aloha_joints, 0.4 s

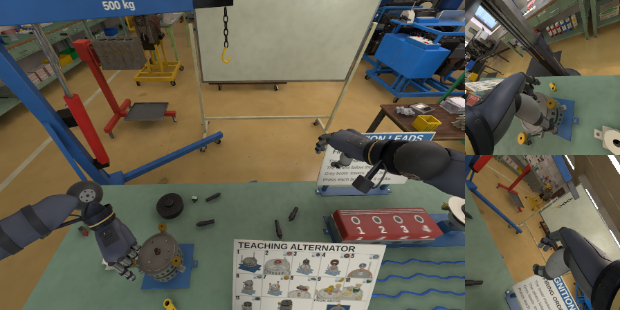R joints 71 86 -79 130 47 -37 29, 501 -300 1203, 40 -7 -92, 80 51 31, 39, tips 15 20 124, 24 74 126, 6 74 126, -10 40 66, -21 39 60. L joints 24 68 -46 112 99 -90 -108, 296 302 1011, 0 0 -100, 79 61 0, 72, tips 15 12 123, 15 -105 124, 6 -44 77, -10 -40 66, -22 -39 59. Torso joints 890. Base. Camera 131 -3 1603, 69 -2 -72, -3 -100 0
[0.415, 1.188, -0.810, 1.962, 1.725, -1.579, -1.884, 0.75, 0.015, 0.012, 0.123, 0.015, -0.105, 0.124, 0.006, -0.044, 0.077, -0.010, -0.040, 0.066, -0.022, -0.039, 0.059, 1.245, 1.505, -1.371, 2.269, 0.817, -0.654, 0.501, 0.41, 0.015, 0.020, 0.124, 0.024, 0.074, 0.126, 0.006, 0.074, 0.126, -0.010, 0.040, 0.066, -0.021, 0.039, 0.060, 0.890, 0.000, 0.000, 0.000]

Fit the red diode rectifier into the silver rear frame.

[0.414, 1.190, -0.789, 1.940, 1.728, -1.533, -1.858, 0.57, 0.015, 0.001, 0.124, 0.015, -0.092, 0.125, 0.006, -0.043, 0.075, -0.010, -0.040, 0.066, -0.021, -0.039, 0.059, 1.245, 1.504, -1.371, 2.269, 0.817, -0.654, 0.501, 0.41, 0.015, 0.019, 0.124, 0.023, 0.074, 0.125, 0.006, 0.074, 0.125, -0.010, 0.040, 0.066, -0.021, 0.039, 0.060, 0.890, 0.000, 0.000, 0.000]
